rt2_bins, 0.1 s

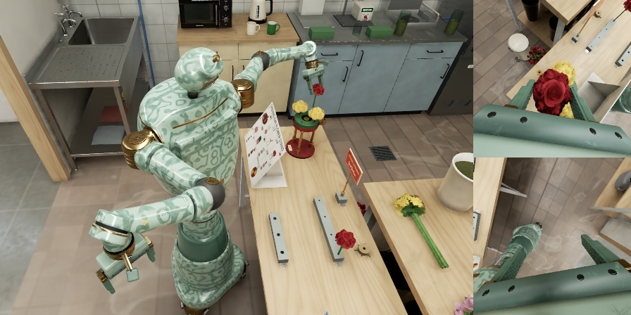R 332 -485 1313, 0 0 -100, 0 -100 0, 110. L 81 777 1192, 49 -9 -87, -17 -98 0, 65. Base. Camera 790 -587 2118, -49 52 -70, 72 70 2

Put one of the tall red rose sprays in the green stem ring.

0 128 128 128 128 128 128 0 128 128 127 128 128 128 107 128 128 128
